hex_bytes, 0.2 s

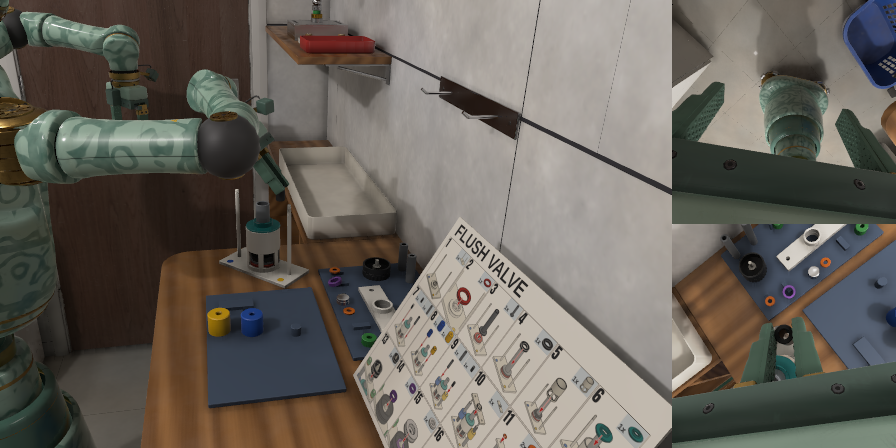R -96 387 1054, 60 78 -15, -24 0 -97, 17. L -489 393 1398, 0 100 0, 73 0 -68, 110. Base. Camera 594, 1 40 91, 100 -3 0

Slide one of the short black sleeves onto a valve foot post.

6797046C08827F477AE62800800800800800800000800800800
